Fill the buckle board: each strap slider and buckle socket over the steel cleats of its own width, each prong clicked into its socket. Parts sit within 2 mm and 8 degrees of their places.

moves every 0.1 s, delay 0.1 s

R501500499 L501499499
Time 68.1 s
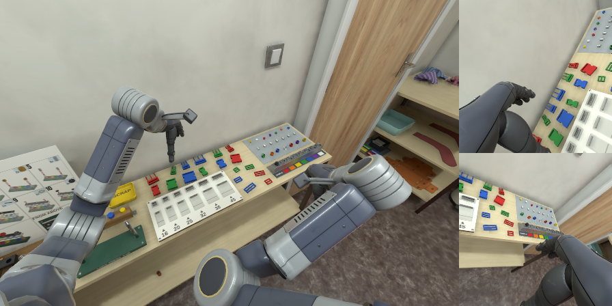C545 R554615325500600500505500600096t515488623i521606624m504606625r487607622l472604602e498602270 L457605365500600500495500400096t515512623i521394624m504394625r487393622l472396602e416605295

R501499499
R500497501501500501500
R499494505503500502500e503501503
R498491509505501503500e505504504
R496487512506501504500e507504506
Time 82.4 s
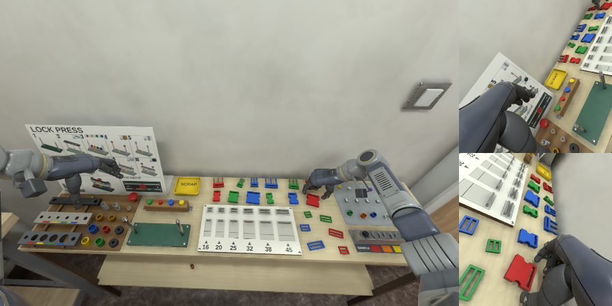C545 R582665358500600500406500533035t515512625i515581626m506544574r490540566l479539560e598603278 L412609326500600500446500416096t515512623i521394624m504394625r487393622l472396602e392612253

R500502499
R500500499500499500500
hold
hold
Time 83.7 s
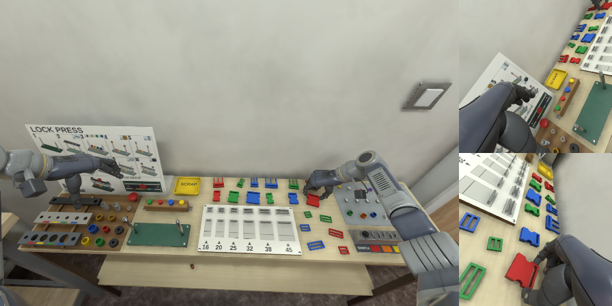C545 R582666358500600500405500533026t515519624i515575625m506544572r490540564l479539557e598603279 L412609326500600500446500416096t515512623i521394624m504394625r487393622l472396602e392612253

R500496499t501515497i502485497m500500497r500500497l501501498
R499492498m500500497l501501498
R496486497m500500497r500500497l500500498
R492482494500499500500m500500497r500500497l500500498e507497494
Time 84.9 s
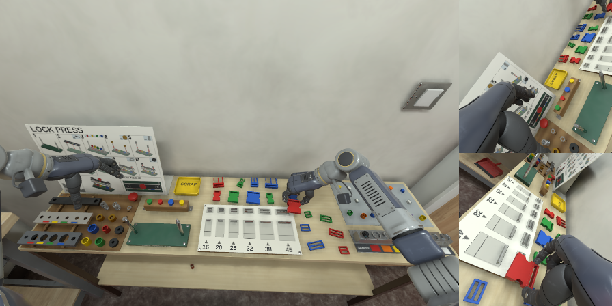C545 R552654342500600500401500515026t515519624i515575625m506545562r490542557l478542551e600610268 L412609327500600500446500416096t515512623i521394624m504394625r487393622l472396602e392612253

R460502477500493500500r499501499
R461504478500493500500
R468508482500495501500
R477511486500496501500
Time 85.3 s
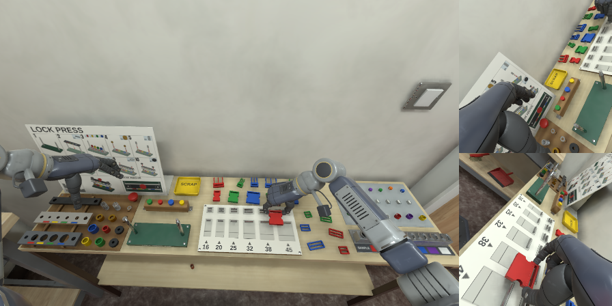C545 R537655333501600500400501506026t515519624i515575625m506545562r490542556l478542551e597613267 L412609327500600500446500416096t515512623i521394624m504394625r487393622l472396602e392612253

R486511491
R494509495500499500500
R498505498
R500502499
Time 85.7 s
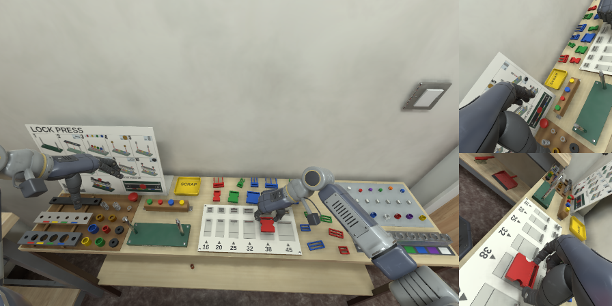C545 R531660330500600500400500503026t515519624i515575625m506545562r490542556l478542551e594616266 L412609327500600500446500416096t515512623i521394624m504394625r487393622l472396602e392612253

R501500499
hold
hold
R500501499
R500503500
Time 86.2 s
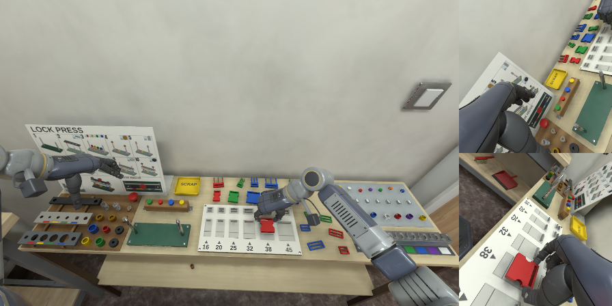C545 R531660330500600500400500504026t515519624i515575625m506545562r490542556l478542551e594616266 L412609327500600500446500416096t515512623i521394624m504394625r487393622l472396602e392612253

R501505499
R501506499
R500506499e501499501
R500505499
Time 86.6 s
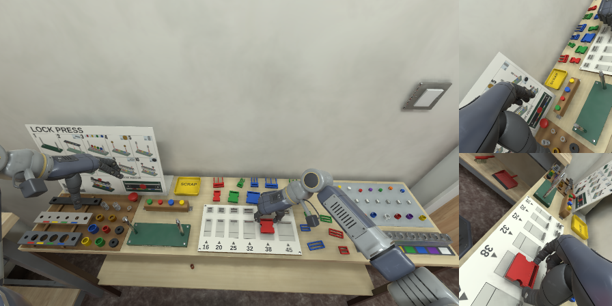C545 R531662330500600500400500504026t515519624i515575625m506545562r490542556l478542551e593617265 L412609327500600500446500416096t515512623i521394624m504394625r487393622l472396602e392612253

hold
hold
hold
Rt500507499i500492499
R500500499t500501500i500499500
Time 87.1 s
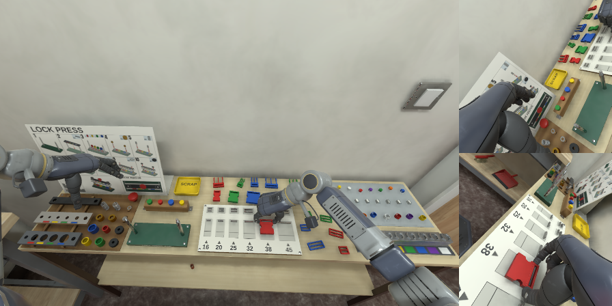C545 R531664330500600500400500504026t515519624i515575625m506545562r490542556l478542551e593617266 L412609327500600500446500416096t515512623i521394624m504394625r487393622l472396602e392612253

R501501499t500499500i500502500
Rt500498500i500503500
Rt500496500i500503500
R500499499t500492500i500507500m500499503r500499502l500499501
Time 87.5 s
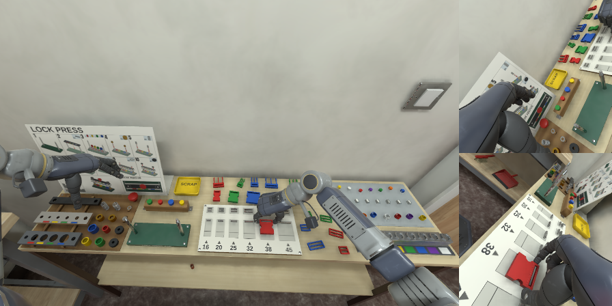C545 R531664330500600500400500504029t515517624i515578625m506545562r490542556l478542551e593617265 L412609327500600500446500416096t515512623i521394624m504394625r487393622l472396602e392612253

Rm500499507r501497503l500500503
Rt500495500m500498507r500499506l500499503
Ri500502500m500499507r500499504l501498506
Rm500500505r500500503
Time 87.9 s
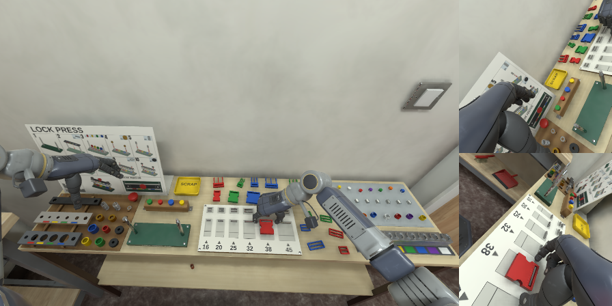C545 R531664330500600500400500504038t515510624i515584625m506543569r490540560l478541554e593617266 L412609327500600500446500416096t515512623i521394624m504394625r487393622l472396602e392612253

Rm500501504r500500502l500500503
Rr500500502l500500502
Rt500498500r500500502
Rr500500502
R501499499r500500502
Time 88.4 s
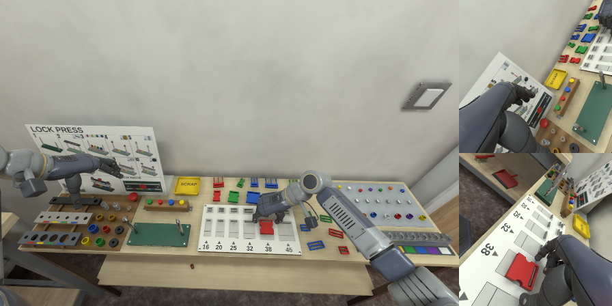C545 R531664330500600500400500503040t515510624i515585625m506544574r490540565l478539559e593617266 L412609327500600500446500416096t515512623i521394624m504394625r487393622l472396602e392612253

Rt501498500
R501496499r500500501
R501491499
R499486504500501500500t500499500
R497484512500502500500t499500500
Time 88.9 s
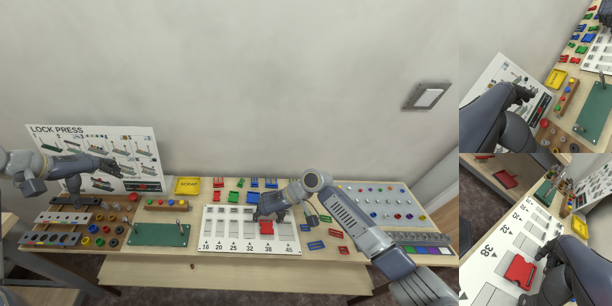C545 R531661331500600500400500504041t516508624i515585625m506544574r490540566l478539559e594616266 L412609327500600500446500416096t515512623i521394624m504394625r487393622l472396602e392612253

R494486523500502500500t499501500
R491492534500503500500
R489497541500504500500
R488500543500505500500e483483534
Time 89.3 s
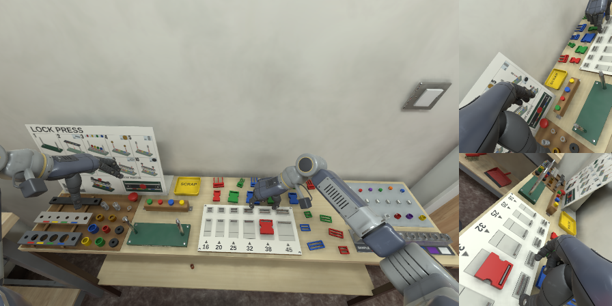C545 R528656343500600500400501508041t515509624i515585625m506544574r490540566l478539559e592612276 L412609327500600500446500416096t515512623i521394624m504394625r487393622l472396602e392612253

R489503538501505501500e482484530
R492506530
R495508521501502500500
R498508513
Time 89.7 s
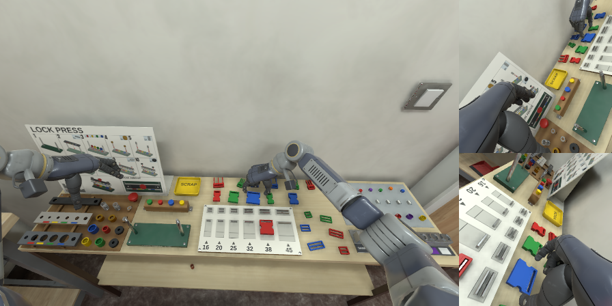C545 R524659359500600499401500513041t515509624i515585625m506544574r490540566l478539559e584605288 L412609326500600500446500416096t515512623i521394624m504394625r487393622l472396602e393612253

R499506506501501500500
hold
hold
hold
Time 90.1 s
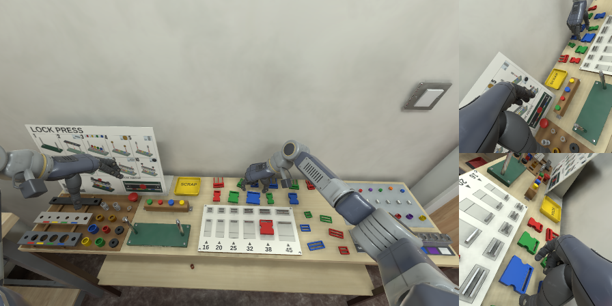C545 R523661361500600500401500514041t515509624i515585625m506544574r490540566l478539559e581604291 L412609326500600500446500416096t515512623i521394624m504394625r487393622l472396602e393612252

hold
R501500499
hold
R501500499
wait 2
R501504498
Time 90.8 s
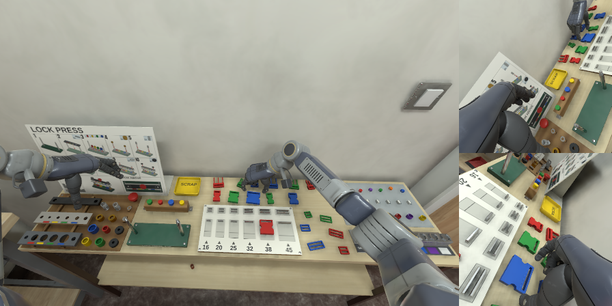C545 R523661362500600500401500515041t515509624i515585625m506544574r490540566l478539559e581605291 L412609326500600500446500416096t515512623i521394624m504394625r487393622l472396602e393612253

R501508498
R500510499
R500509499
R500507499
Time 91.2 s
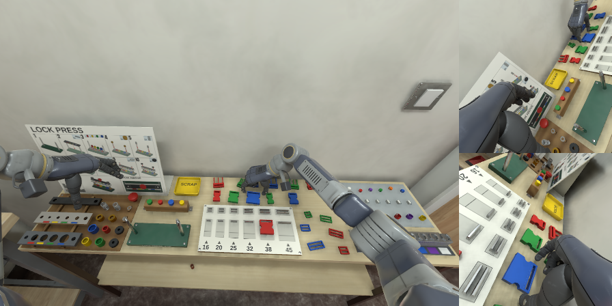C545 R523665361500600500401500515041t515509624i515585625m506544574r490540566l478539559e580606291 L412609326500600500446500416096t515512623i521394624m504394625r487393622l472396602e392612253

R501504499
hold
R501500499
hold
hold
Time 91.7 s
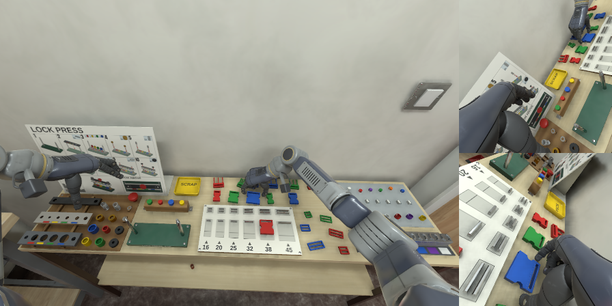C545 R523667361500600500401500515041t515509624i515585625m506544574r490540566l478539559e579606291 L412609326500600500446500416096t515512623i521394624m504394625r487393622l472396602e393612253

R500499499t500504500i500496500
Rt500505500i500495500
Ri500495500
Rt500504500i500495500
Rt500503500i500495500
Rt501500500i500499500
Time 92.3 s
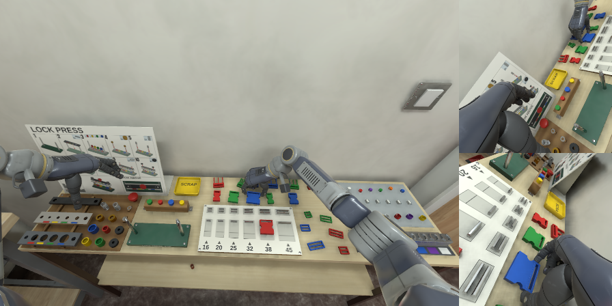C545 R523667361500600500401500515033t515513624i515579625m506544574r490540566l478539559e579606291 L412609326500600500446500416096t515512623i521394624m504394625r487393622l472396602e393612253

Rt501506500i501494500m500500499r500500499
Rt501512499i501489499m500500497r500500497l501500497
R501499499t500515498i501486498
R501496499m500500497r500500497
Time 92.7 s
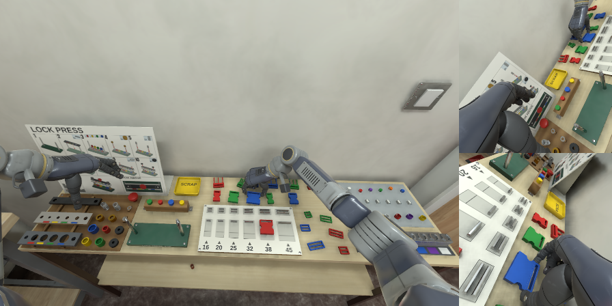C545 R523667361500600500401500515032t515514624i515578626m506544572r490540564l479539558e579606291 L412609326500600500446500416096t515512623i521394624m504394625r487393622l472396602e393612253

R501492498t501516498i502484498m500500497r500500497l501501498
R503486495i502484497m500500497l501501498
R508481490m500500497r500500497l500500498
R516480480500498500500m500500497l500500498
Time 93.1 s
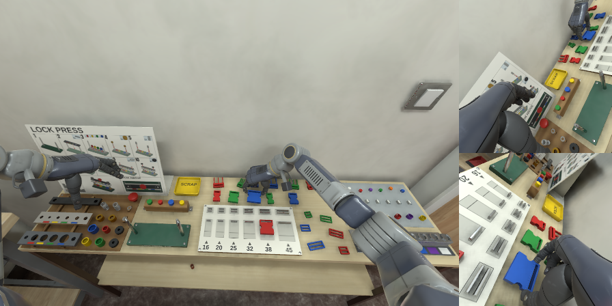C545 R524662360500600500401500515031t515515624i515577625m506544568r490540561l479540555e581606290 L412609326500600500446500416096t515512623i521394624m504394625r487393622l472396602e393612252

R522482470500497500500m500500497r500501497l500500498e526504479
R527488464499496500500e527507473
R530495461499496500500m500500497l500501498e523510468
R531499461499496500500e519511465
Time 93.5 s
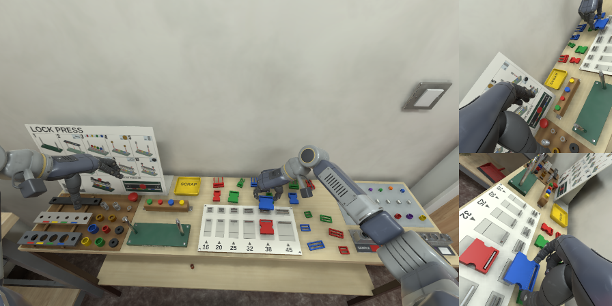C545 R534655347500600500400500510031t515514624i515577625m506544565r490541558l479540553e591608280 L412609326500600500446500416096t515512623i521394624m504394625r487393622l472396602e392612253

R529501462500496500500m500501498r499501499e516511465
R524505468500496500500
R519509475499497500500
R512511484499498500500i501485498r500501499
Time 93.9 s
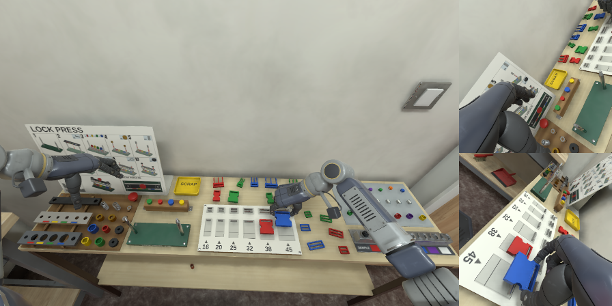C545 R545657333500600501400500505031t515514624i515577625m506545563r490542557l478541551e598613265 L412609327500600500446500416096t515512623i521394624m504394625r487393622l472396602e392612253

R506510492
R502505497
hold
R500500499
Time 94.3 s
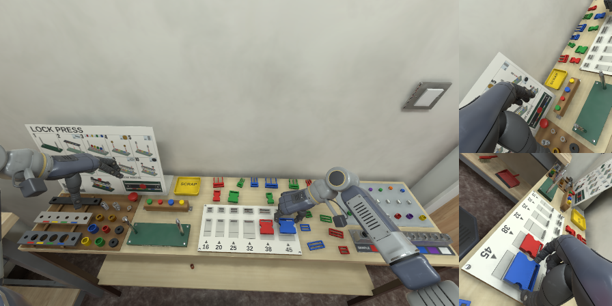C545 R548660329500600500400500503031t515515624i515577626m506545563r490542556l478541551e598615260 L412609327500600500446500416096t515512623i521394624m504394625r487393622l472396602e392612253

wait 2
R500501499
R499503499500499500500
R499505499
R500506499
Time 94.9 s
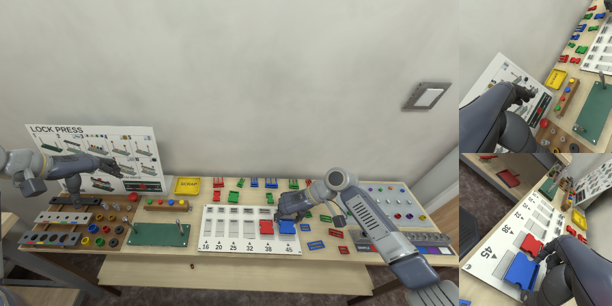C545 R548661329500600500400500503031t515515624i515577626m506545563r490542556l478541551e598615260 L412609327500600500446500416096t515512623i521394624m504394625r487393622l472396602e392612253

R500506499
R501505499
hold
hold
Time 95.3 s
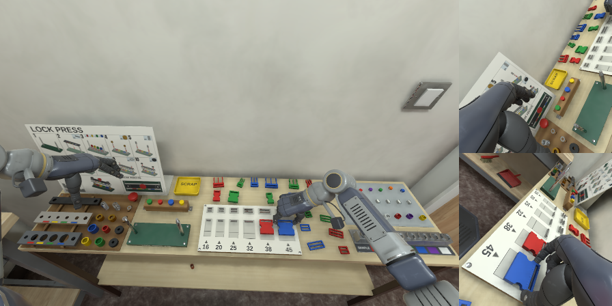C545 R548664329500600500400500502031t515515624i515577626m506545563r490542556l478541551e597616260 L412609327500600500446500416096t515512623i521394624m504394625r487393622l472396602e392612253

hold
R500500499t500508499i501492499
Rt501500500i500499500
Rt500498500i500502500
Rt500498500i500503500
Rt500497500i500504500
Rt500497500i500504500m500499503r500499502l500499502
Rt500498500m500499507r500497503l501497503
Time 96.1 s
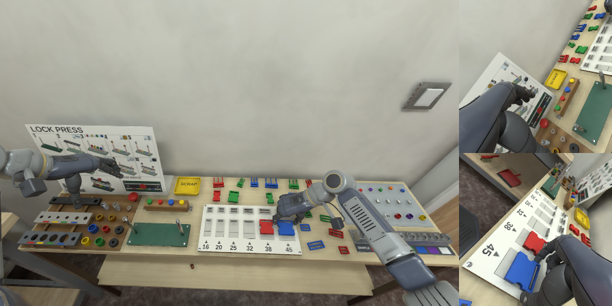C545 R548664329500600500400500502036t515512624i515581626m506545563r490542556l478541551e597616260 L412609327500600500446500416096t515512623i521394624m504394625r487393622l472396602e392612253

Rm500498507r500499506l500499505
Rm500500506r500499504l500499503
Rm500500505r500500503l500500502
Rt500501500r500500502l501500502
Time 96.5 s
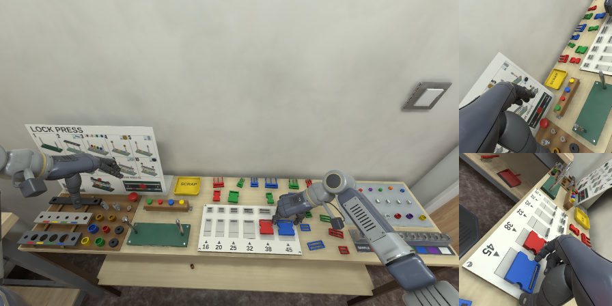C545 R548664329500600500400500503038t515510624i515583626m506543570r490540562l478539556e597616260 L412609327500600500446500416096t515512623i521394624m504394625r487393622l472396602e392612253

R501499500i501501500r500500502
R501499502r500500502
R501499504r500500502l500500502
R501499506r500500502
